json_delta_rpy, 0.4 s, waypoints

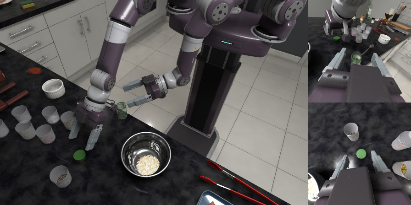R 713 -188 76, 65 1 -76, 1 -100 0, 70. L 477 -170 110, 74 -63 -25, -65 -76 1, 80. Camera 892 207 670, -58 -36 -73, -55 83 3

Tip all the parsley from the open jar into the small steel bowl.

{"right": {"position": {"x": 3.8, "y": -0.2, "z": -7.8}}, "left": {"position": {"x": 4.6, "y": -2.4, "z": -9.4}}}
